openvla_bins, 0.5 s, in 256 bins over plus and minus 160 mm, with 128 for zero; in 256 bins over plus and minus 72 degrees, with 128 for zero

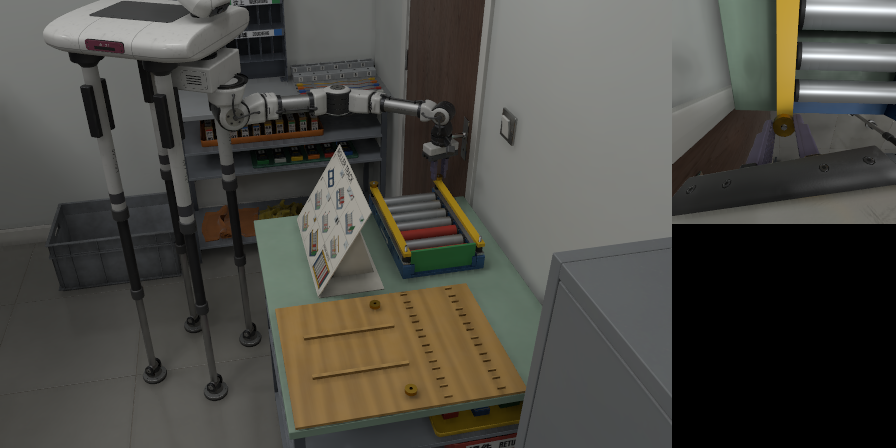R 347 -165 2209, 2 84 54, -90 24 -36, 27. Base. Camera 1169, -2 -84 -54

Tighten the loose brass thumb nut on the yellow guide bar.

128 128 128 128 129 128 92 128 128 128
